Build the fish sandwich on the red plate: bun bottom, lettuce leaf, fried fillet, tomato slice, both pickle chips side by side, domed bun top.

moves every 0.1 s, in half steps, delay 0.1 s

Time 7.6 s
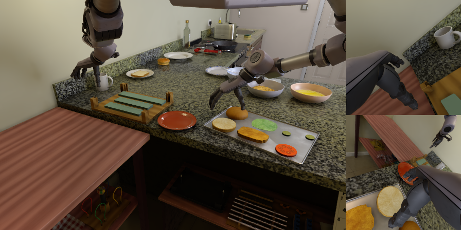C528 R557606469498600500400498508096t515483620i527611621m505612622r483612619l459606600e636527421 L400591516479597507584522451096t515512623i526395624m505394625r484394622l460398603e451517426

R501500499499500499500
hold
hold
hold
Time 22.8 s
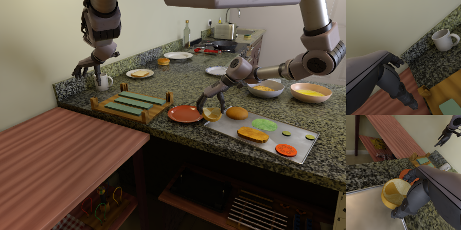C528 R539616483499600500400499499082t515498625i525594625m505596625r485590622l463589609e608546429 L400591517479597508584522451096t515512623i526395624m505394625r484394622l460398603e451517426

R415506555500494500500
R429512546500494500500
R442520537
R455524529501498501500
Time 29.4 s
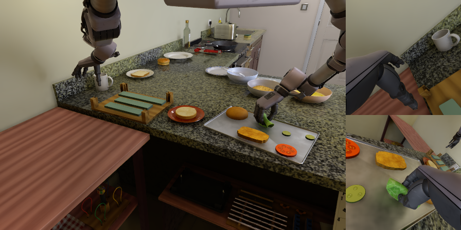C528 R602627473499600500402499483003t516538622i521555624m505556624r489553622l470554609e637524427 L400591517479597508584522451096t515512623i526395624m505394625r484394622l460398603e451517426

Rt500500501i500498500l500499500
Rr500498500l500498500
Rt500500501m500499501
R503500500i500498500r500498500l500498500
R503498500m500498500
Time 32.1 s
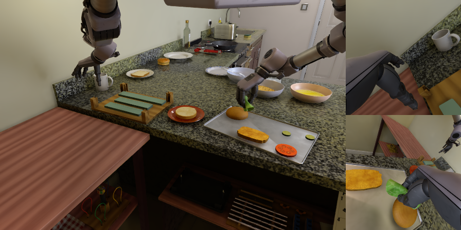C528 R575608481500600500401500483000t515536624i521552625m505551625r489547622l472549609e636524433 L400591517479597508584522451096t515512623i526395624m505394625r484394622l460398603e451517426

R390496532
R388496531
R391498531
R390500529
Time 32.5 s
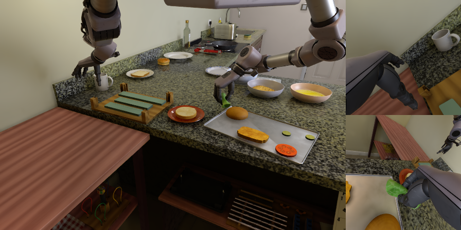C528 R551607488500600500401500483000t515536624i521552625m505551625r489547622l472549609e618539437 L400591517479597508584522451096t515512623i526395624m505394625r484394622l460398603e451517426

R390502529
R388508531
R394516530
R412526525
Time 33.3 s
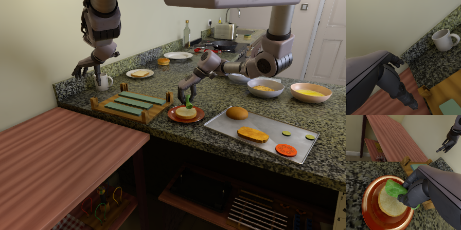C528 R516616497500600499402500483000t515536624i521552625m505551625r489547622l472549609e584550444 L400591517479597508584522451096t515512623i526395624m505394625r484394622l460398603e451517426

Rt500498500i500505500m500507500r499508500l499506500
Rt500496501i501509501m500510501r499511500l497512500
Rt500495501
R503500500i500505500r499508500l499505500
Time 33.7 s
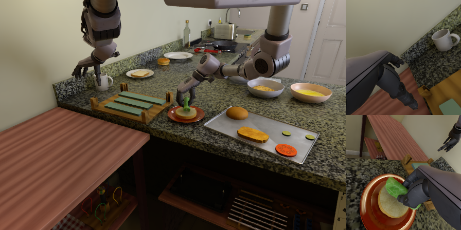C528 R516618497499600500402499483010t515534624i521559626m505559625r488556622l470557609e584550443 L400591517479597508584522451096t515512623i526395624m505394625r484394622l460398603e451517426

Rl499504500
hold
hold
R500502500t500498500i500502500m500502500r500502500l499503500
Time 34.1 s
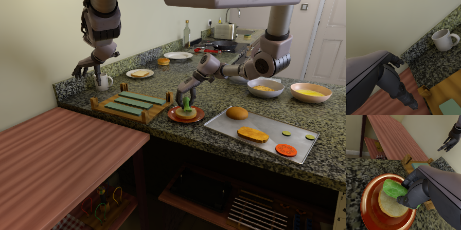C528 R516618497499600500402499483015t515531625i522562625m505562626r488562622l469563609e584550443 L400591517479597508584522451096t515512623i526395624m505394625r484394622l460398603e451517426

R500504500t500500499i500501500m500501500r500500499l500501500
R500504500t500497500i500504500m500504500r500503500l499503500
R500504500t500499500i500501500m500501499r500501500l500501500
R500504500t500496500i500504500m500504499r500504500l499503500
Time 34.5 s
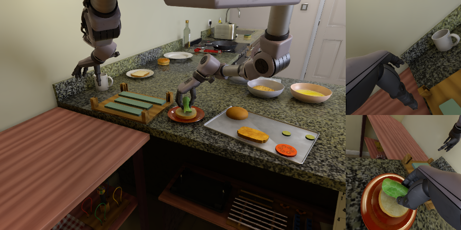C528 R516619497499600500402499483020t515530624i522565625m505564626r488564622l468566609e584550444 L400591517479597508584522451096t515512623i526395624m505394625r484394622l460398603e451517426

R500504500t500499500i500501500m500501500r500501500l500501500
R500504500t500496500i500504500m500504500r500504500l499504500
R500504500t500498500i500501500m500501500r500501500l500501500
Rt500495500i500504500m500504500r500504500l499504500
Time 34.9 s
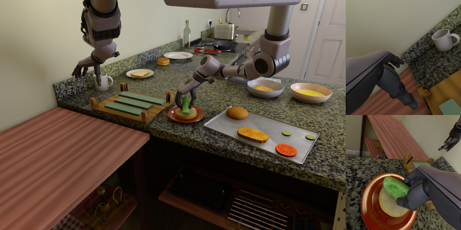C528 R516619498499600500402499483026t515527624i522568625m505567625r487568622l467569609e584550444 L400591517479597508584522451096t515512623i526395624m505394625r484394622l460398603e451517426

Rt500493500i501506500m500507500r499507500l499506500
Rt500492500i501508500m500508500r499508500l498507500
Rl499505500
Ri500502500
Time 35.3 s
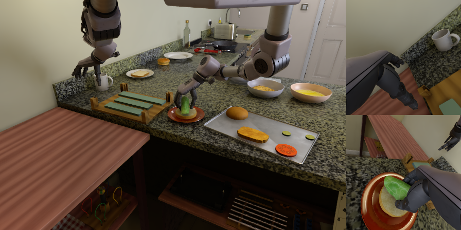C528 R516620498499600500402499483041t515519624i523575625m505575625r487575622l466575610e584550444 L400591517479597508584522451096t515512623i526395624m505394625r484394622l460398603e451517426

hold
Rt500497500i500503500m500503500r500503500l499503500
Rt500496500i500504500m500504500r500504500l499504500
hold
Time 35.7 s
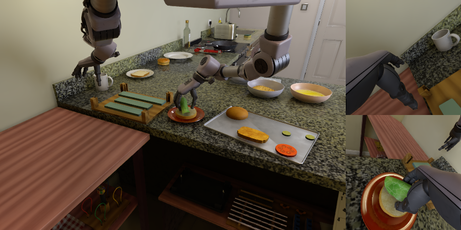C528 R516620498499600500402499483046t515516624i523577625m505578625r486578622l465578610e584550444 L400591517479597508584522451096t515512623i526395624m505394625r484394622l460398603e451517426

hold
hold
Rt500499500i500501500m500501500r500501500l500501500
Rt500496500i500504500m500504500r500504500l499504500
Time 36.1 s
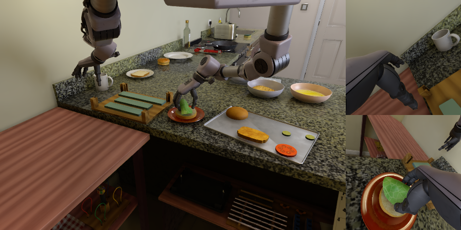C528 R516620497499600500402499483051t515514624i523580625m505580625r486580622l465580610e584550444 L400591517479597508584522451096t515512623i526395624m505394625r484394622l460398603e451517426

Rt500495500i500505500m500504500r500504500l499504500
Rm500503500r500503500
hold
hold
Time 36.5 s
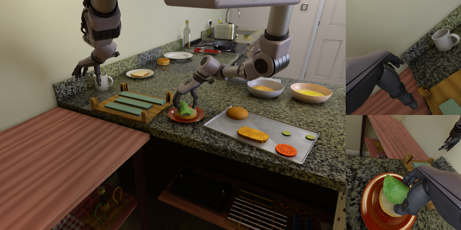C528 R516620497499600500402499483060t515509624i524585625m505584625r486584622l464585610e584550444 L400591517479597508584522451096t515512623i526395624m505394625r484394622l460398603e451517426

Rm500501500r500501500l500501500
R500498500t500496500i500504500m500505500r500505500l500502500
R500496500t500499500i500501500m500501500r500501500l500501500
R500494500t500497500i500503500m500503500r500503500l499503500
R500492500t500499500i500501500m500501500r500501500l500502500
R500490500t500495500i500505500m500505500r500505500l499502499
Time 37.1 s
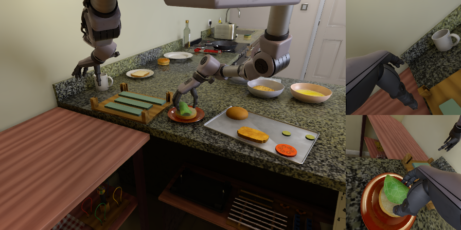C528 R516619497499600500402499483066t515506624i524587625m505587625r486588622l463588609e584550443 L400591517479597508584522451096t515512623i526395624m505394625r484394622l460398603e451517426

R500488500t500499500i500501500m500501500r500501500
R500484500t500496500i500503500m500503500r500503500l499503499
R500480500t500498500i500501500m500501500r500501500l499504499
R500476500t500495500i500505500m500505500r500505500l499507498
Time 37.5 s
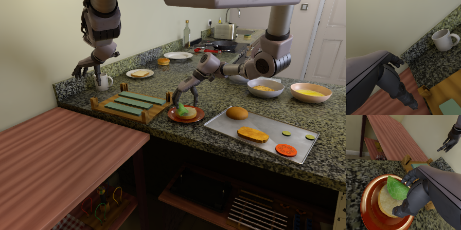C528 R516616497499600500402499483073t515503624i524591625m505591625r485591622l463589609e585550443 L400591517479597508584522451096t515512623i526395624m505394625r484394622l460398603e451517426

R500476500t500493500i501507500m500507500r499507500l499507497
R500484500t500491500i501508500m500510500r499510500l498508497
Rt501491499i501506500m500510500r499509500l498507497
Ri500504500r499506500l499506497
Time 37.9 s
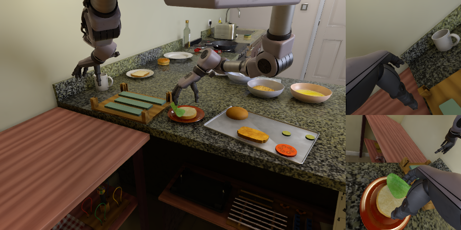C528 R516612497499600500402499483091t514493624i525599625m505600625r484600622l461597606e586550443 L400591517479597508584522451096t515512623i526395624m505394625r484394622l460398603e451517426

Ri500504499
hold
Rt500499500
hold
R497500500t500504501i500496501m500497500r500498500l500498501
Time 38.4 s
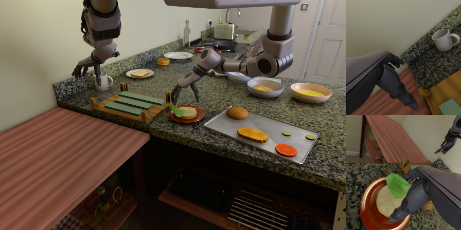C528 R516612497499600500402499483096t515489623i526604625m505605625r484604622l461600604e586550443 L400591517479597508584522451096t515512623i526395624m505394625r484394622l460398603e451517426

R494502500t500503501m500495500r500496500
R491502498t500505501i499494501m500495500r500496500l501496502
R490502496t500505500i500495500m500495500r500496500
R490500496i500496500m500495500r500496500l501496502
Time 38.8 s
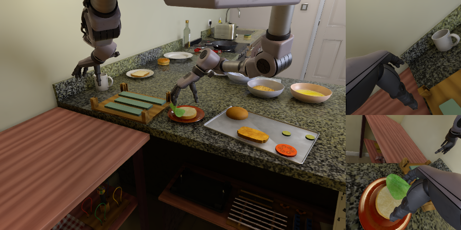C528 R514612497499600500402499483088t516495625i525597626m505599625r484600622l462596606e585550443 L400591517479597508584522451096t515512623i526395624m505394625r484394622l460398603e451517426

R491500498t499504500i500496500m500495500r500496500l501496502
R491502498t499505500i500495500m500495500r501494500l501496502
R490502496m500495500l501496501
R490502496t500506500i500496500m500495500r501494500l501496501
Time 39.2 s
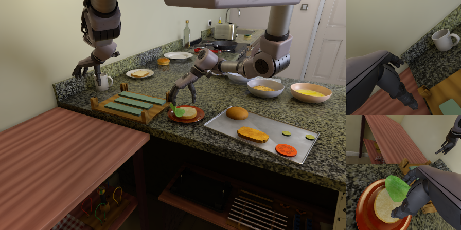C528 R512612496499600500402499483076t515501625i525592626m505592625r485593622l463590609e583551443 L400591517479597508584522451096t515512623i526395624m505394625r484394622l460398603e451517426

R491502495i500496500m500495500r500495500l501496501
R491502495t500506500i499493500m500493500r501494500l501497500
R490502496t500507500i500496500m500495500r500495500l500499499
R491502498t500510500i500495500m500494500r501494500l500499498
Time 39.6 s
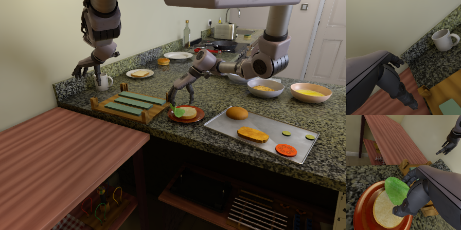C528 R510613495499600500402499483062t515508625i524585626m505585625r486586622l465580611e582551442 L400591517479597508584522451096t515512623i526395624m505394625r484394622l460398603e451517426

R491502498t500509500i500495500m500495500r500495500l501497498
R491502498t500509500i499493500m500493500r501494500l501496498
R490500496t500503500r500495500l500499499
R490500496t500504500i499494500m500494500r501494500l501497500
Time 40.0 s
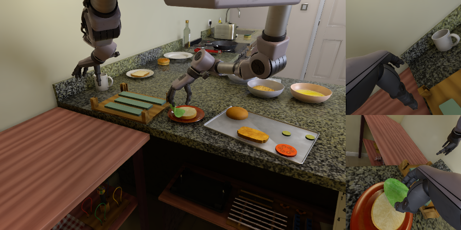C528 R509613495499600500402499483045t515518625i523578626m505578625r486579622l466577609e580551442 L400591517479597508584522451096t515512623i526395624m505394625r484394622l460398603e451517426

R490502496t500503500i500495500m500495500r500495500l501495500
R491502498t500506500i499493500m500493500r501493500l502493500
R491502498i499494500
R491502498t500506500i499493500m500494500r501494500l501495500
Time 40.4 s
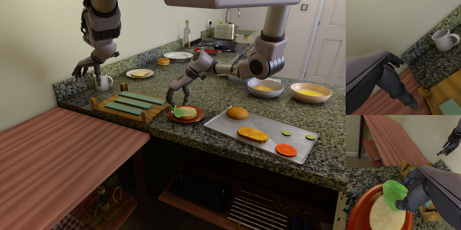C528 R507613494499600500402499483033t515523625i523571626m505570625r487571622l467571609e579551441 L400591517479597508584522451096t515512623i526395624m505394625r484394622l460398603e451517426

R490502496t500505500i499494500m500495500r500495500l501495500
R491500498t500505500i499494500m500495500r500495500l501495500
R494500497t500505500i500495500m500495500r500494500l501495500
Rt500502500i500498500m500499500r501494500l501496500
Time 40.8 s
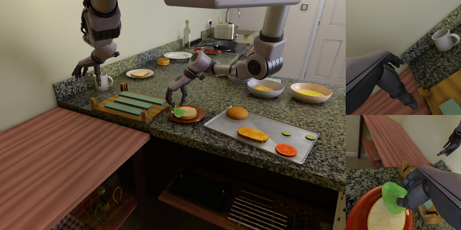C528 R505614494499600500402499483020t515529625i522563626m505564625r488565622l468564609e577552441 L400591517479597508584522451096t515512623i526395624m505394625r484394622l460398603e451517426

Rt500506499i500496499m500498500r501492500l501494500
Rt500503500i500499500r500499500l500499500
Rt500504499i500497500r500498500l500498500
Rt500499500i500500501r500500499l500501500
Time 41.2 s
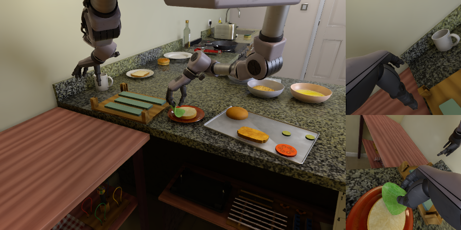C528 R505614493499600500402499483012t515534624i522560626m505562625r488560622l469560609e577552441 L400591517479597508584522451096t515512623i526395624m505394625r484394622l460398603e451517426

Rt500503500i500497500m500496500r500495500l501496500
Rt500504501i499494500m500495500r500495500l501495500
Rt500504500i499493499m500495500r500495500l501495500
Rt500505500i499493500m500495500r501494500l501495500
Rt500506500i499494500m500495500r500495500l501495500
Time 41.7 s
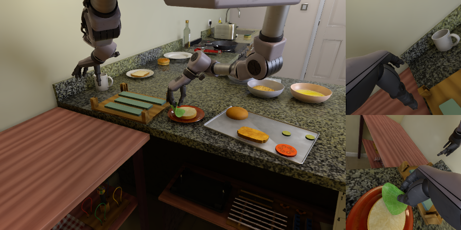C528 R505614494499600500402499483003t515537625i521554626m505557625r489554622l470555609e577552441 L400591517479597508584522451096t515512623i526395624m505394625r484394622l460398603e451517426

Ri499494499m500495500r500494500l501494500
Rt500507499m500494499
Rt500508499m500494499
Rt501506498m500499499
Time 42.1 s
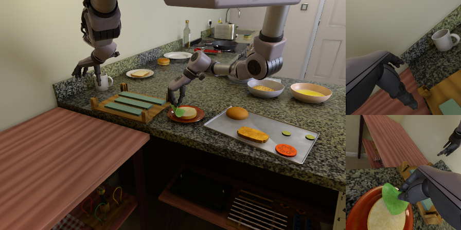C528 R505614494499600500402499483000t515539626i521552626m505552626r489547622l471549610e577552441 L400591517479597508584522451096t515512623i526395624m505394625r484394622l460398603e451517426

Rt501509497i499493497m500497498
R501492501501500499500t501510497m500496498
R506482503501500496500
R510470504501500493500
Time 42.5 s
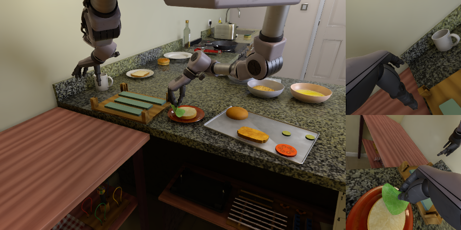C528 R505613494500600500401500483000t514540626i521552626m505552626r489547622l472549609e578552441 L400591517479597508584522451096t515512623i526395624m505394625r484394622l460398603e451517426

R513460504501500490500
R517454505502500489500
R524454506502500486500
R534462510501500484500
